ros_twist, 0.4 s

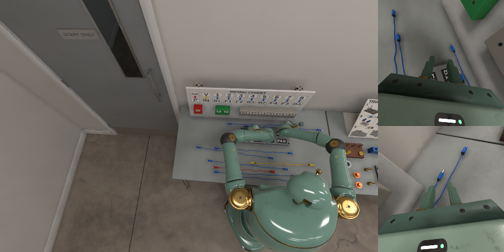R 616 -196 54, 46 -61 -65, -80 -60 0, 31. L 542 198 96, 35 68 -64, 89 -45 0, 31. Base. Camera -49 387 1520, 39 11 -91, 9 -99 -8

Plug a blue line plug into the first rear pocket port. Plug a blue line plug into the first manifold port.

right_twist: {linear: {x: 0.015, y: -0.016, z: -0.011}, angular: {x: -0.05, y: -0.04, z: -0.04}}
right_gripper: {position: 0.031}
left_twist: {linear: {x: 0.023, y: 0.017, z: -0.019}, angular: {x: -0.01, y: 0.02, z: -0.02}}
left_gripper: {position: 0.031}
cmd_vel: {linear: {x: 0.000, y: 0.000}, angular: {z: 0.000}}
